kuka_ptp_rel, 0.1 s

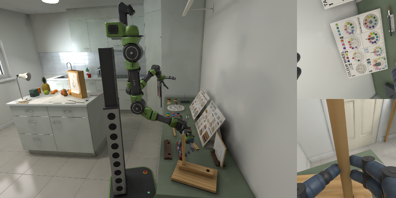R joints 14 -4 75 -80 -62 -152, 344 -512 957, -49 -77 -40, -84 54 0, 11, tips 0 -17 145, 12 11 146, -12 11 146. L joints 25 -8 137 0 -103 -51, 493 334 1213, 85 -16 -51, -38 48 -79, 126, tips 0 75 145, 12 -74 147, -12 -74 147. Torso joints 829. Base. Camera 21 -1346 1618, 13 94 -32, 99 -14 -3

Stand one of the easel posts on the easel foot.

R: PTP_REL {A1 0.00, A2 0.15, A3 -0.48, A4 -0.17, A5 0.06, A6 0.37}
R: GRIP(0.0)
